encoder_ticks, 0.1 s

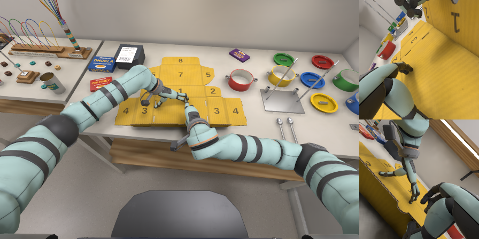R joints 42 30 -65 124 24 -109 110, 426 -31 64, 37 5 -93, 92 10 37, 26, tips 14 12 91, 13 66 92, 6 37 62. L joints 56 27 -48 70 97 -71 -24, 534 38 -1, 1 0 -100, -19 98 0, 81, tips 13 28 92, 17 -107 92, 3 -111 90. Torso joints 259. Base. Head 0 52. Camera 118 1 552, 53 0 -85, 0 -100 0
2528,2394,1306,3460,2318,803,3299,26,14,12,91,13,66,92,6,37,62,2680,2355,1504,2846,3150,1243,1778,81,13,28,92,17,-107,92,3,-111,90,259,0,0,2048,2049,2639

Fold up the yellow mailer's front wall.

2524,2378,1342,3439,2339,752,3324,24,13,15,90,13,66,91,6,37,62,2681,2348,1498,2831,3146,1241,1774,81,12,17,99,17,-99,97,3,-106,93,257,0,0,2048,2048,2639
